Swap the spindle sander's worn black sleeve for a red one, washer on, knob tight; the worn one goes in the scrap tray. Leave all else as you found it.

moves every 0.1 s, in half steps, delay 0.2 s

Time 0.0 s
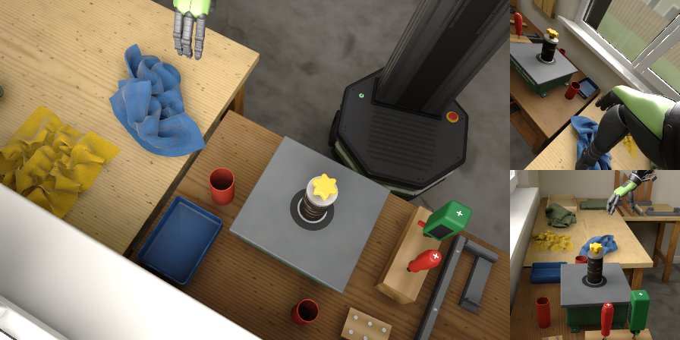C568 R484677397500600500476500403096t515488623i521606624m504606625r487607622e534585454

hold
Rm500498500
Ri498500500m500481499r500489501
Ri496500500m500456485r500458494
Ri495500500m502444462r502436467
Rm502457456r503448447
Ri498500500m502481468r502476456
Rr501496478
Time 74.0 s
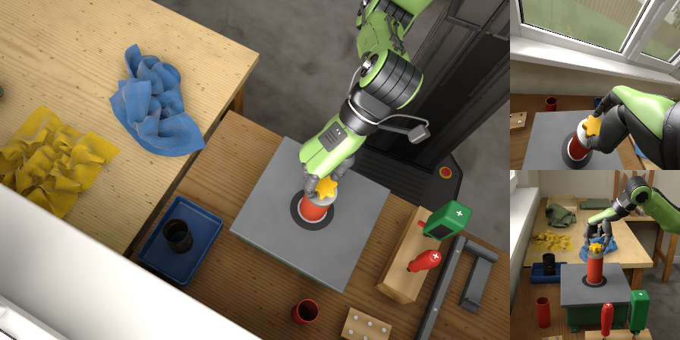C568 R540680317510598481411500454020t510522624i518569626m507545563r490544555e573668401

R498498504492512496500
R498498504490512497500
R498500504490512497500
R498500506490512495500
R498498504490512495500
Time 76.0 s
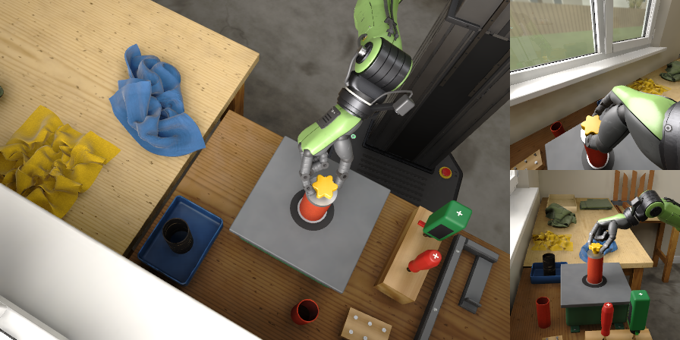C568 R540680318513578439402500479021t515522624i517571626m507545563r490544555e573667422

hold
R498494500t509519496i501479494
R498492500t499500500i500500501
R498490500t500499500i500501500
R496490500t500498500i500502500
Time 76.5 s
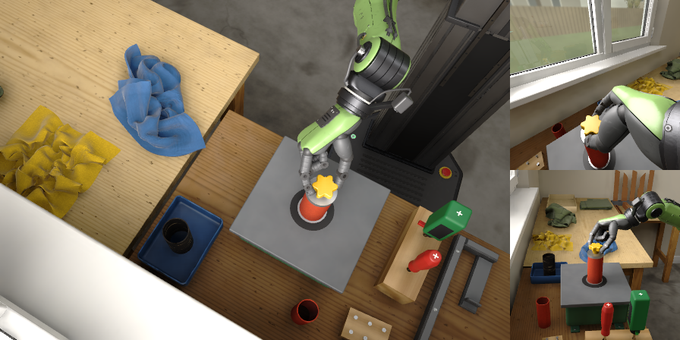C568 R540680318513577437402500480021t515522624i518571626m507545563r490544555e573667423

R496492500t501497499i500503499
R498494500t501493499i500507499m500499503r500499502
R500502500504500500500t502487500i499511499m500499506r500499505
R500508498510498501500t501490501i498509500r500499505
R500506496518496505500t500495501i498505500m499500506r500499505
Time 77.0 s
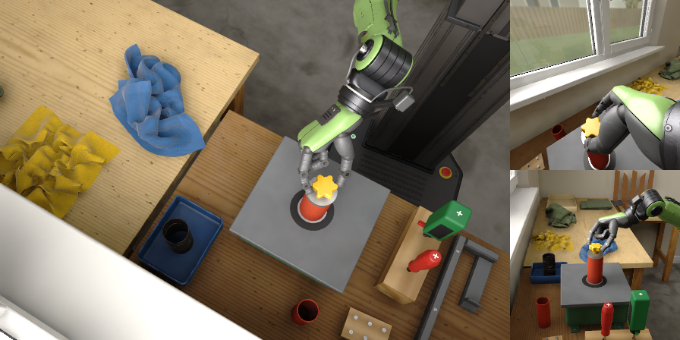C568 R540678318512577437402500481028t514517623i517576626m507545563r490543556e572667423

R500500496524494507500m499500506r500499505
R502498494531490508500t500502500r500499504
R502498494533486508500r500499504
R502498494531482508500t500501500r500499502
R502498494529478510500
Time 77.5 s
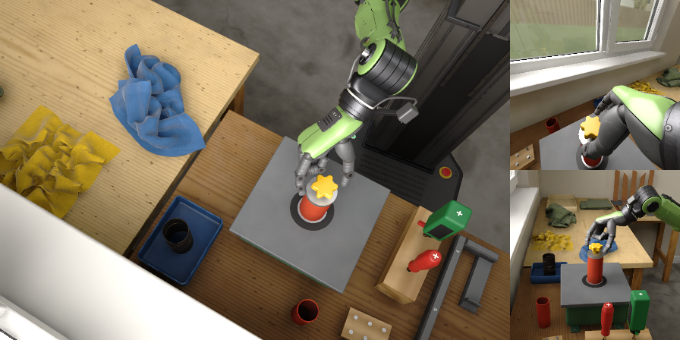C568 R540679318512587451403500476041t515508624i515585626m506544573r490541564e573668415

R502498494529476510500
R502498494527474510500
R502498494523472511500
R502498496521472513500
R502498496519474511500
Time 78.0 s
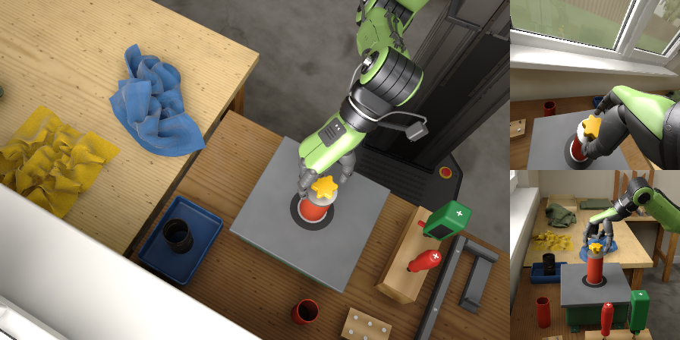C568 R540679318510597478409500458040t515509624i515585626m506544574r490540566e573668403

R502500498515476509500
R502500498510482507500
R502500498506488506500
hold
R500500500
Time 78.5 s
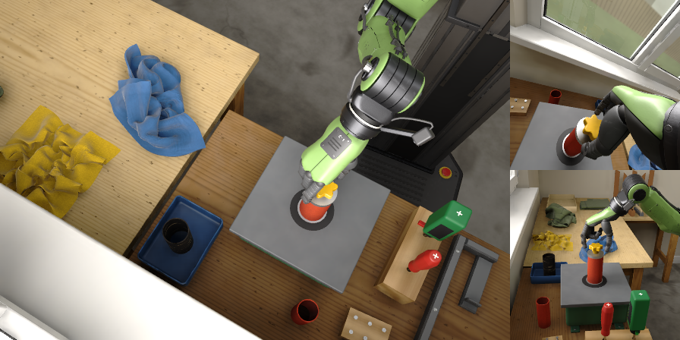C568 R540679317504600495421500439040t515509624i515585626m506544574r490540566e573668398

R500500500500500500500
hold
Rt500504500i500497500
Rt500512500i500489500
hold
Rt500510500i500488500
Rt500509500i500487500
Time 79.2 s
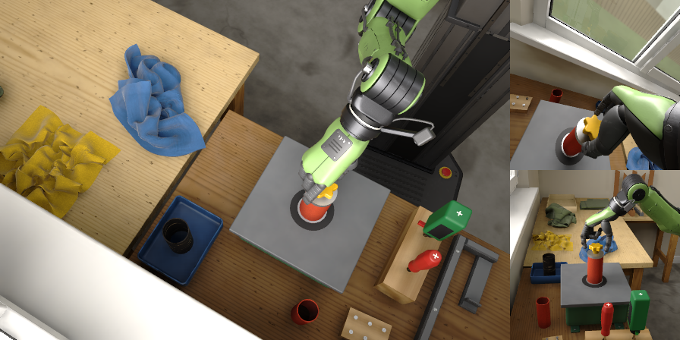C568 R540679317503600496422500437035t515513624i515581626m506544574r490540566e573668397

Rt500497500i500487500
Rt500510498i501487497m500500499r500500499
R500500500t502525493i504475491m500500497r500500497
Rt504538487i506466484
Rt503537487m500500497r500500497
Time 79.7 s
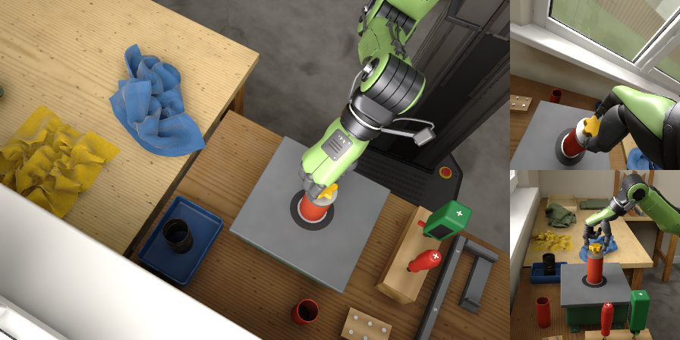C568 R540679317503600496422500437024t515518625i515570627m506544574r490540566e573668397

Rt503538486i506464484m500500497r500500497
Rm500500497
Rm500500497r500500497
hold
Rm500500497r500501497
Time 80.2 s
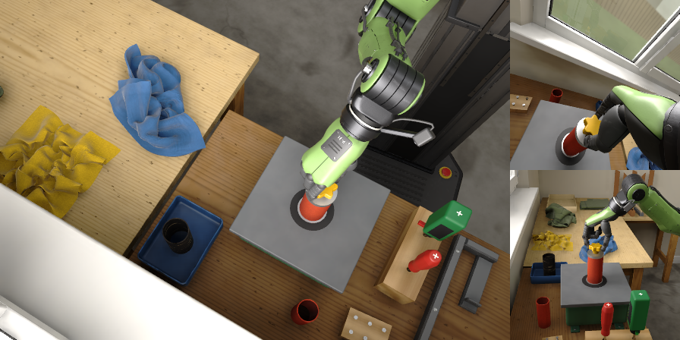C568 R540679317504600496422500437021t516521624i514570625m506544569r490540561e573668397

hold
Rt502537487m500500497r500501498
hold
Rm500501498r500501499
hold
hold
